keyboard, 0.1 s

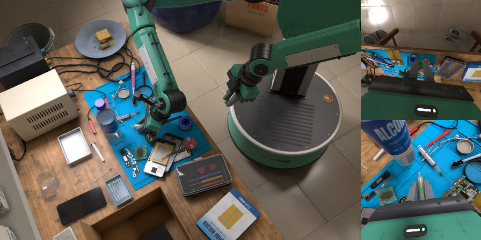R -191 1109 627, -58 81 7, 11 -1 99, 18. L 111 973 637, -38 93 -2, 32 11 -94, 14. Camera 1130, -4 86 50, 100 5 0

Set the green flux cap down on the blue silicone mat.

R> x18 L> f1 s1 x14
